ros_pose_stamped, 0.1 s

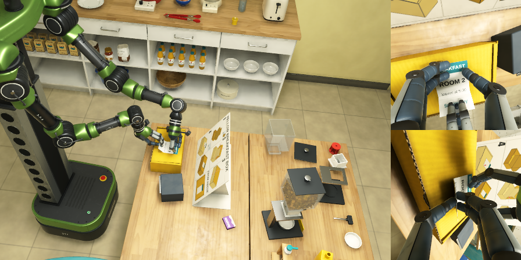R 597 22 910, 74 6 -67, 66 7 75, 0, tips 0 -6 145, 12 7 146, -12 6 147. L 682 19 906, 10 -14 -99, -16 -98 12, 22, tips 0 20 145, 12 -19 146, -12 -19 146. Base. Camera 904 -1119 2395, -7 65 -76, 98 18 6
right_pose: {position: {x: 0.5970, y: 0.0225, z: 0.9103}, orientation: {x: 0.612, y: 0.678, z: 0.298, w: 0.278}}
right_gripper: {position: 0.0000}
right_thumb: {thumb_x: 0.0000, thumb_y: -0.0061, thumb_z: 0.1446}
right_index: {index_x: 0.0115, index_y: 0.0071, index_z: 0.1463}
right_middle: {middle_x: -0.0115, middle_y: 0.0061, middle_z: 0.1465}
left_pose: {position: {x: 0.6819, y: 0.0194, z: 0.9063}, orientation: {x: 0.993, y: -0.076, z: 0.055, w: 0.066}}
left_gripper: {position: 0.0219}
left_thumb: {thumb_x: 0.0000, thumb_y: 0.0200, thumb_z: 0.1451}
left_index: {index_x: 0.0115, index_y: -0.0191, index_z: 0.1465}
left_middle: {middle_x: -0.0115, middle_y: -0.0189, middle_z: 0.1463}
base: {forward: 0.0000, left: 0.0000, turn_left: 0.000}

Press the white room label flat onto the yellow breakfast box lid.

right_pose: {position: {x: 0.5968, y: 0.0224, z: 0.9104}, orientation: {x: 0.612, y: 0.678, z: 0.298, w: 0.279}}
right_thumb: {thumb_x: 0.0000, thumb_y: 0.0021, thumb_z: 0.1407}
right_index: {index_x: 0.0115, index_y: 0.0002, index_z: 0.1434}
right_middle: {middle_x: -0.0115, middle_y: -0.0030, middle_z: 0.1424}
left_pose: {position: {x: 0.6817, y: 0.0190, z: 0.8985}, orientation: {x: 0.993, y: -0.076, z: 0.056, w: 0.066}}
left_gripper: {position: 0.0226}
left_thumb: {thumb_x: 0.0000, thumb_y: 0.0195, thumb_z: 0.1451}
left_index: {index_x: 0.0115, index_y: -0.0190, index_z: 0.1465}
left_middle: {middle_x: -0.0115, middle_y: -0.0199, middle_z: 0.1470}
base: {forward: 0.0001, left: -0.0002, turn_left: 0.000}
